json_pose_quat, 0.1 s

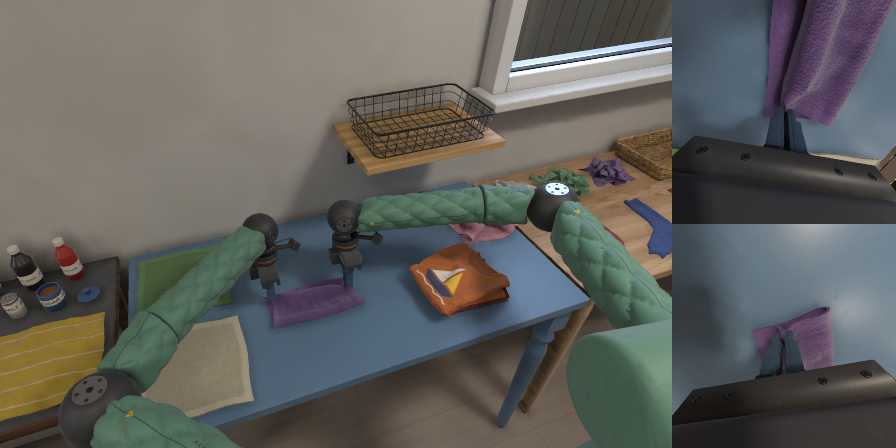R 793 46 814, -13 0 -99, -99 7 13, 6. L 822 258 816, -12 0 -99, -99 7 12, 4. Base. Camera 24 387 1714, 72 -29 -64, -38 -93 -1
{"right": {"position": [0.793, 0.046, 0.814], "rotation": [0.048, 0.679, -0.731, -0.044], "gripper": 0.006}, "left": {"position": [0.822, 0.258, 0.816], "rotation": [0.044, 0.681, -0.729, -0.044], "gripper": 0.004}, "base": [0.000, 0.000, 0.000]}

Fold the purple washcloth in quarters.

{"right": {"position": [0.796, 0.046, 0.809], "gripper": 0.007}, "left": {"position": [0.825, 0.258, 0.811], "rotation": [0.047, 0.681, -0.729, -0.047], "gripper": 0.002}}
